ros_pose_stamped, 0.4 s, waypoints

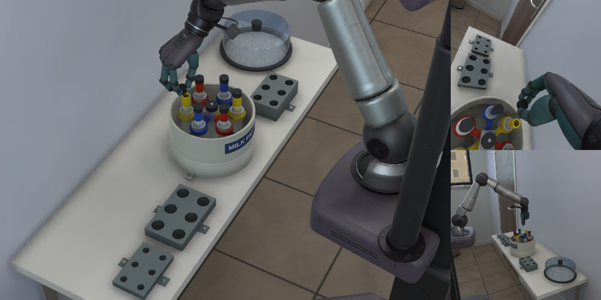R 569 50 239, 0 1 -100, 30 95 0, 15, tips 15 31 125, 25 60 126, 6 61 125, -10 42 56, -22 41 51. Base. Camera -320 1060 1365, 43 -56 -71, -80 -60 0
pose: {position: {x: 0.5690, y: 0.0500, z: 0.2394}, orientation: {x: -0.151, y: -0.989, z: -0.003, w: 0.003}}
gripper: {position: 0.0148}
thumb: {thumb_x: 0.0148, thumb_y: 0.0308, thumb_z: 0.1246}
index: {index_x: 0.0249, index_y: 0.0598, index_z: 0.1261}
middle: {middle_x: 0.0058, middle_y: 0.0614, middle_z: 0.1250}
ring: {ring_x: -0.0099, ring_y: 0.0419, ring_z: 0.0562}
little: {little_x: -0.0218, little_y: 0.0414, little_z: 0.0514}
base: {forward: 0.0000, left: 0.0000, turn_left: 0.000}

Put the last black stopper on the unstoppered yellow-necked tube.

pose: {position: {x: 0.5870, y: 0.0179, z: 0.2091}, orientation: {x: -0.182, y: -0.983, z: 0.001, w: 0.001}}
gripper: {position: 0.0007}
thumb: {thumb_x: 0.0182, thumb_y: 0.0498, thumb_z: 0.1186}
index: {index_x: 0.0220, index_y: 0.0496, index_z: 0.1229}
middle: {middle_x: 0.0054, middle_y: 0.0536, middle_z: 0.1214}
ring: {ring_x: -0.0100, ring_y: 0.0418, ring_z: 0.0563}
little: {little_x: -0.0205, little_y: 0.0395, little_z: 0.0529}
